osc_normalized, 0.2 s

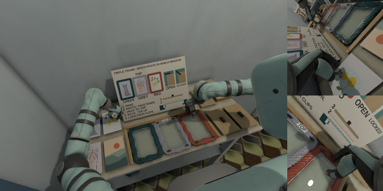R 455 -138 38, -37 1 -93, 93 -1 -37, 35, tips 12 16 104, 17 63 105, 3 63 105. L 552 274 58, 10 24 -96, -3 97 24, 21, tips 12 -22 104, 18 -56 106, 4 -57 105. Base. Camera 82 198 659, 69 -14 -71, -27 -96 -7

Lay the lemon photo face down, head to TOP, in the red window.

[0.000, 0.000, 0.000, 0.000, 0.000, 0.000, 0.14, 0.000, 0.000, 0.000, 0.000, 0.000, 0.000, 0.000, 0.000, 0.000, 0.001, -0.033, -0.052, -0.021, -0.008, 0.000, 0.46, 0.000, 0.000, 0.000, 0.000, 0.000, 0.000, 0.000, 0.000, 0.000, 0.000, 0.000, 0.000]
